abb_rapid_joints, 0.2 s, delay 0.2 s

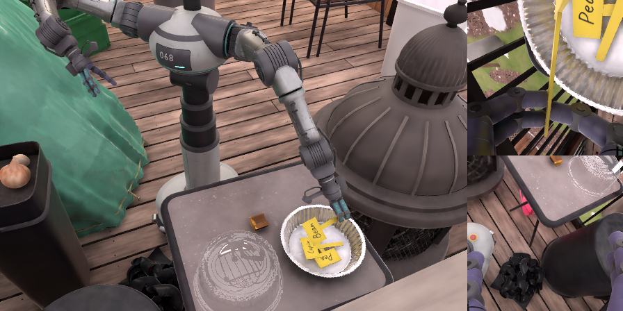R joints 138 53 50 114 -29 -45 10, 315 -87 1004, 8 73 -67, 92 21 34, 83, tips 0 -50 96, 8 49 97, -8 49 97. L joints 117 33 -32 73 -9 -1 7, 355 564 834, 33 58 -74, -70 -37 -61, 0, tips 0 7 84, 8 -3 84, -8 -3 85. Torso joints 256. Camera 909 515 1539, -65 -27 -71, -38 92 1
T_ROB_R: MoveAbsJ [137.6,53.5,50.3,114.4,-29.3,-44.9,10.3], vmax, fine, tool0;
T_ROB_R: g_MoveTo 83.2;
T_ROB_R: Set_thumb [0.0,-49.8,96.1];
T_ROB_R: Set_index [7.6,49.0,96.9];
T_ROB_R: Set_middle [-7.6,49.0,96.9];
T_ROB_L: MoveAbsJ [117.1,32.6,-32.0,72.8,-8.7,-1.1,6.9], vmax, fine, tool0;
T_ROB_L: g_MoveTo 0.0;
T_ROB_L: Set_thumb [0.0,6.7,83.6];
T_ROB_L: Set_index [7.6,-2.8,84.5];
T_ROB_L: Set_middle [-7.6,-2.6,84.6];
Set_torso [256.5];

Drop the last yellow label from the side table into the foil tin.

T_ROB_L: MoveAbsJ [105.4,33.9,-27.4,67.0,-6.4,2.3,8.9], vmax, fine, tool0;
T_ROB_L: Set_thumb [0.0,1.0,80.5];
T_ROB_L: Set_index [7.6,1.6,81.8];
T_ROB_L: Set_middle [-7.6,0.7,81.8];
